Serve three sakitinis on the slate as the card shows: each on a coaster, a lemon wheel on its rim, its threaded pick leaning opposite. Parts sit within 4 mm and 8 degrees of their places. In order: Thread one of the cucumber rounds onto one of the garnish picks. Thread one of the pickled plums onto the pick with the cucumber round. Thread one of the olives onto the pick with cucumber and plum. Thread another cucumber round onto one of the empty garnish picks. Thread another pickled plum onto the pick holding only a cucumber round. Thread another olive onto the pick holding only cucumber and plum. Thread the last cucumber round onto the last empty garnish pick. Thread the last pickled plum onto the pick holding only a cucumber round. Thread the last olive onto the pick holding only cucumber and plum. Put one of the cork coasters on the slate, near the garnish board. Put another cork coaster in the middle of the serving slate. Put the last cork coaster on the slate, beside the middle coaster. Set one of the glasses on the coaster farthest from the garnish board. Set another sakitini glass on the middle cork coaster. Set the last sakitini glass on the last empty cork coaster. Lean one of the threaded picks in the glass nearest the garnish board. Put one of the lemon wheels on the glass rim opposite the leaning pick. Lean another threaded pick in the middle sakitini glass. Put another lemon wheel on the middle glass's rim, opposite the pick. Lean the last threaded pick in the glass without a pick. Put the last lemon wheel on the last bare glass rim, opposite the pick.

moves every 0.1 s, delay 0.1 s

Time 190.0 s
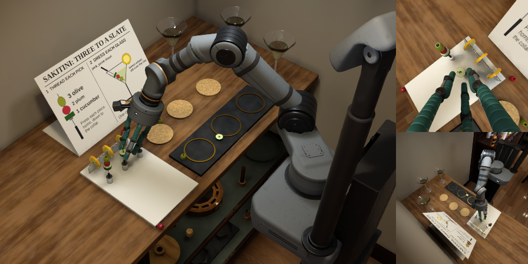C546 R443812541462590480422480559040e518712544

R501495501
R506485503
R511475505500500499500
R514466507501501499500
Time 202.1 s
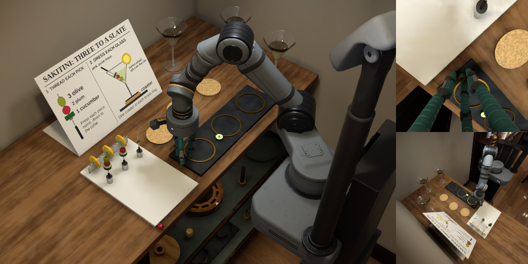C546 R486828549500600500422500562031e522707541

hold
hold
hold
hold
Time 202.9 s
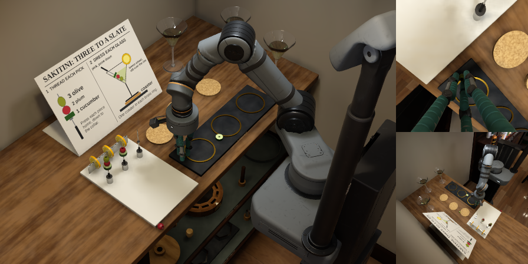C546 R486823549499600500422499563016e524705541

R483456496
R477453495
R473455494
R467459493
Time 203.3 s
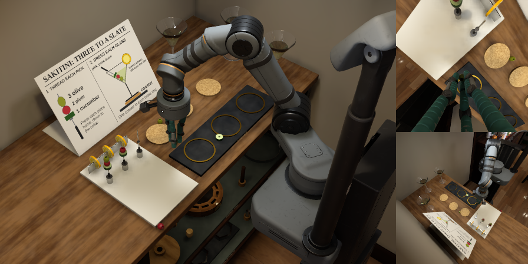C546 R477803547499600500422500562016e527700537

R461465492
R455475490
R450484489
R448493488
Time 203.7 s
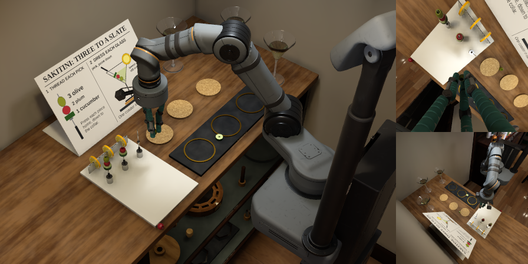C546 R458791543500600500422501563016e514703533

R449498489
R458501491
R471501494
R484500497500500501500
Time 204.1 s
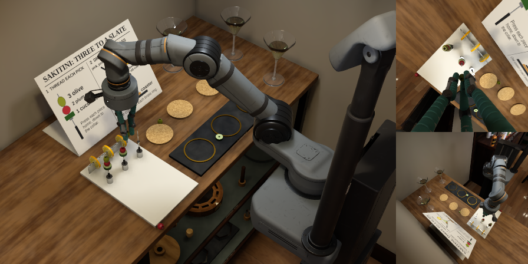C546 R441791539501600500422501563016e498712529

R493500499
hold
R499500500
hold
hold
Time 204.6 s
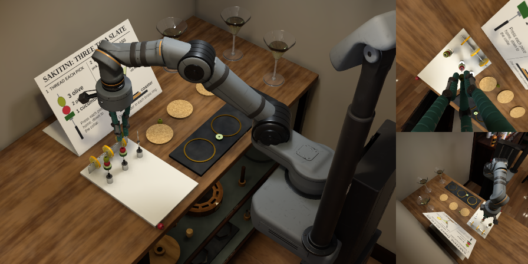C546 R439790539500600500422500563016e497713529

hold
R499508499
R498516498499500499500
R499518499
R499516500
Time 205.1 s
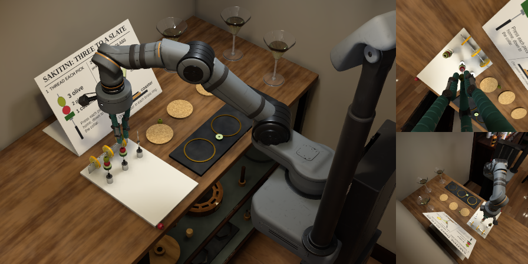C546 R439795539501600499422502563016e495715529

R500516500
R501516500
R500514500
R500509500
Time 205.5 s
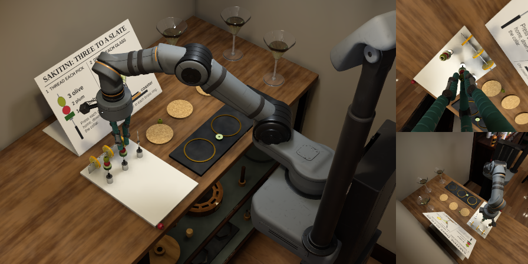C546 R439802539501600499422502563016e495717530

R500504500
hold
hold
R499501500500500500500
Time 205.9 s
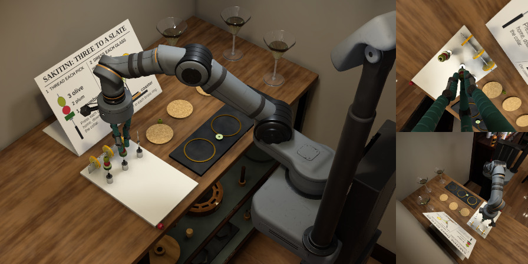C546 R439803539501600499422501563016e495717530

hold
hold
R500501500
R500500500
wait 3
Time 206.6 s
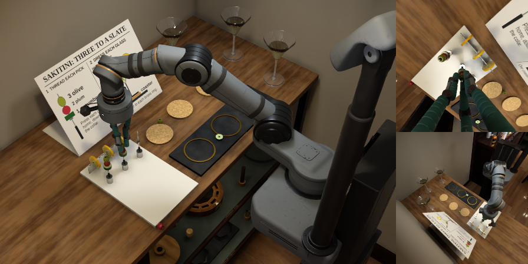C546 R439803539501600499422501563016e495717530

R500500500500500500522
hold
hold
hold
hold
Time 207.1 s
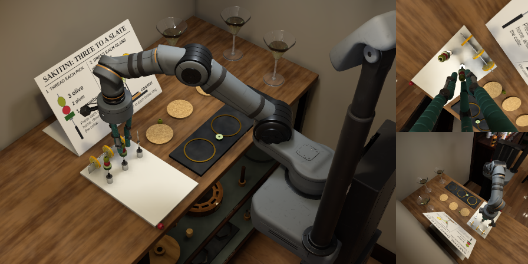C546 R439803539501600499422501562033e495717530

hold
R500498500
R501489500
R505479503500499500500
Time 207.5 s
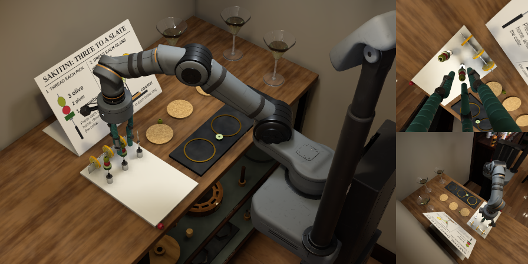C546 R439802539501600499422501563038e495716530

R519474509500494500500
R534475516500489500500
R545481521499486500500
R550488523499484499500
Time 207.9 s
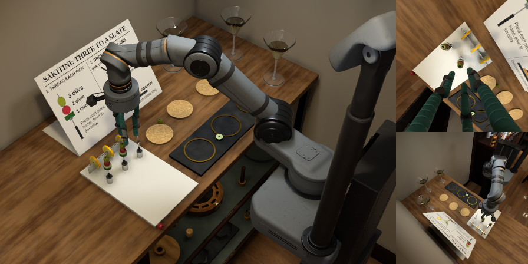C546 R449791543500600500415500553038e508706533

R551493523500483499500
R551495523500483499500
R551497523499484499500
R552499524499484499500
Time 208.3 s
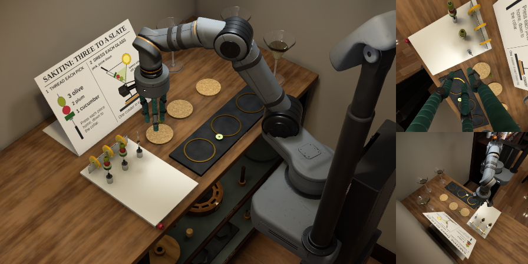C546 R470788554500600500405500531038e527698538

R551504524500483499500
R550509523500483499500
R548517521500483499500
R544525520499483500500
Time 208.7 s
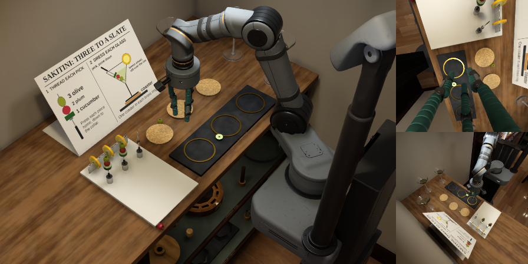C546 R492791564500600500400500506038e544694542

R540533518499483500500
R536538517500483499500
R532542515500484499500
R527541512500485500500
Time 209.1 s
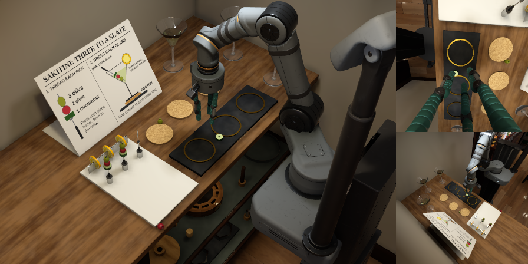C546 R509806572500600500402500480038e548696549

R521533509500488501500e503510515
R515522507501492501500
R508512504501496500500
R503505501
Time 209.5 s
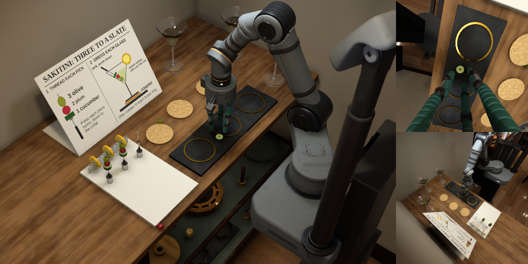C546 R518819575500600500406500465038e548700554

R500501500500500500500
hold
hold
R500500500
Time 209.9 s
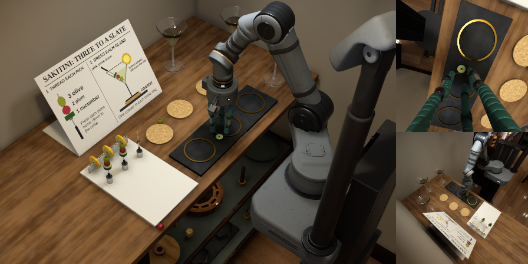C546 R518820575500600500407500464038e548700554

hold
hold
R500502500
R499510500
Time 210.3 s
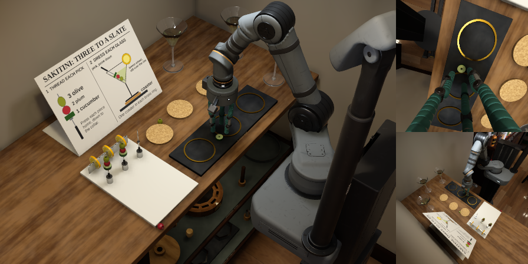C546 R518820575500600500407500464038e548700554

R499518501500499500500
R499521501
R500517500500500500500
R500509500
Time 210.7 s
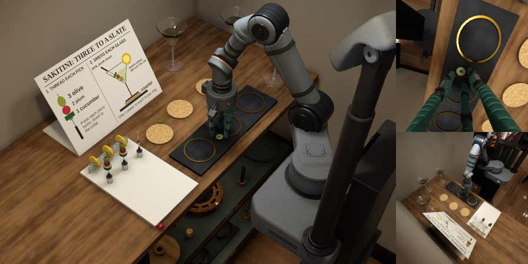C546 R517827576500600500407500464038e543704558

R500503500
hold
hold
R500500500500500500488
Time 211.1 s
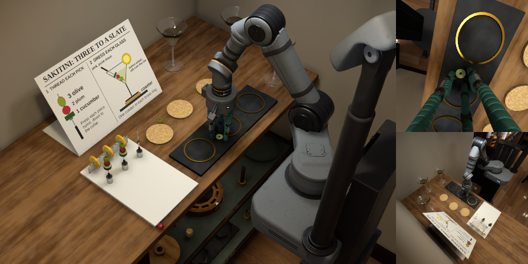C546 R517829576500600500407500464038e543705558

hold
hold
hold
hold
